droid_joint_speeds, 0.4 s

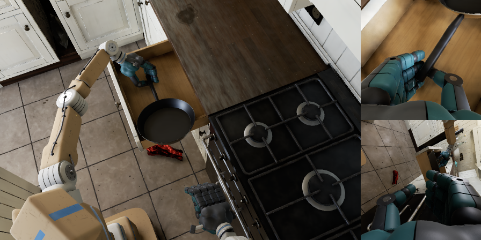R joints 41 9 100 80 -103 -22, 505 38 895, -14 88 -45, 37 47 80, 26, tips 0 -28 180, 43 24 184, 14 24 184, -14 24 184, -43 24 184. L joints 24 72 38 110 -81 -17, 534 699 767, 55 -42 -72, -78 -57 -27, 0, tips 0 19 177, 43 0 181, 14 0 181, -14 0 181, -43 0 181. Torso joints 337. Camera 383 -204 2164, 13 41 -90, 92 -38 -4

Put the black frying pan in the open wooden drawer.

[0.00, 0.00, 0.00, 0.00, 0.00, 0.00, 0.83, 0.000, 0.000, 0.000, 0.000, 0.000, 0.000, 0.000, 0.000, 0.000, 0.000, 0.000, 0.000, 0.000, 0.000, 0.000, 0.00, 0.00, 0.00, 0.00, 0.00, 0.00, 0.70, 0.000, 0.082, 0.007, 0.000, -0.068, 0.004, 0.000, -0.067, 0.004, 0.000, -0.067, 0.004, 0.000, -0.068, 0.004, 0.000]
